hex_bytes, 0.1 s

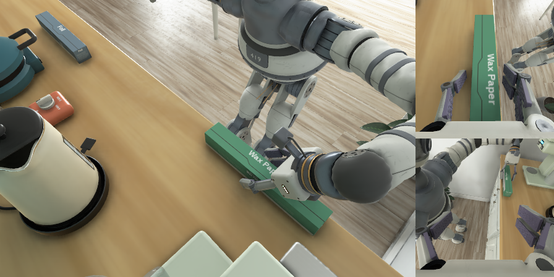R -90 316 677, 55 61 -57, -65 -11 -75, 120. L 80 506 283, -43 76 48, 74 -1 67, 74. Camera 1449, -5 81 59, 100 6 0

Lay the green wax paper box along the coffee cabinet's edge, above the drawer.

800800800800800800000872818768800800800521
